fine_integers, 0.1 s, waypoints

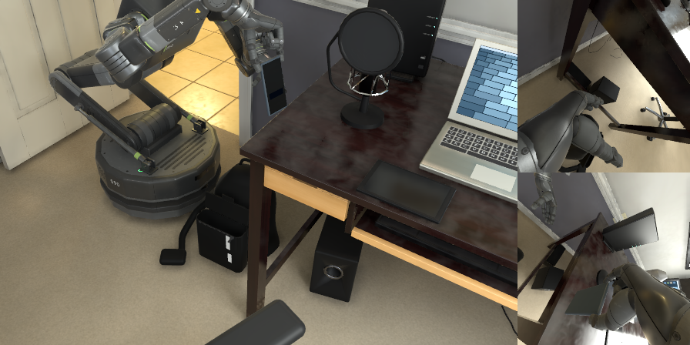R 684 -247 927, 42 -9 -90, 21 98 0, 44, tips 16 7 125, 15 86 125, 6 45 62, -11 41 59, -21 41 53. L 509 50 638, 35 -85 -39, -65 -52 56, 96, tips 15 12 123, 21 -106 124, 4 -106 125, -13 -107 122, -28 -104 102. Camera 1256 -1209 1506, -40 65 -64, 84 54 2
68401,-24703,92740,2867,26858,-626,4390,1551,670,12454,1543,8637,12531,623,4483,6249,-1059,4121,5950,-2113,4073,5324,50927,5025,63751,20037,-5449,8356,9600,1505,1196,12309,2111,-10564,12424,396,-10617,12530,-1256,-10691,12154,-2816,-10436,10223

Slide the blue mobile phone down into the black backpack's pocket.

68386,-24789,92772,2865,26847,-629,2948,1625,2152,12364,1614,7184,12443,625,4486,6240,-1159,4121,6250,-2021,4099,5470,50974,4996,63761,20032,-5444,8355,9600,1503,1195,12310,2112,-10562,12425,396,-10616,12531,-1257,-10692,12153,-2816,-10435,10223
